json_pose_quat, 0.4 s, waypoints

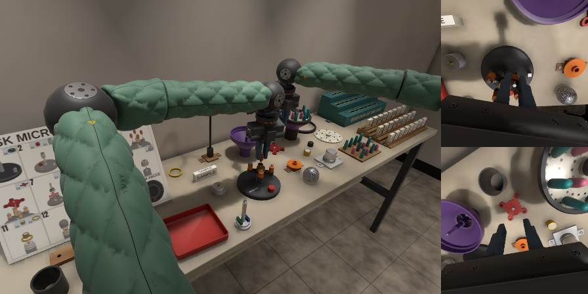R 897 -255 124, 0 0 -100, 6 -100 0, 33. L 739 -102 103, -2 0 -100, -2 -100 0, 14. Camera 104 273 587, 80 -28 -54, -31 -95 4
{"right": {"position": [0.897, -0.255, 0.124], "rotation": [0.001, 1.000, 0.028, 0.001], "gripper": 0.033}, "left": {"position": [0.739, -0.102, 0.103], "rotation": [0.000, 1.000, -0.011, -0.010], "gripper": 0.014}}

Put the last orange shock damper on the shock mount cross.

{"left": {"position": [0.739, -0.103, 0.086], "rotation": [0.000, 1.000, -0.011, -0.003], "gripper": 0.000}}
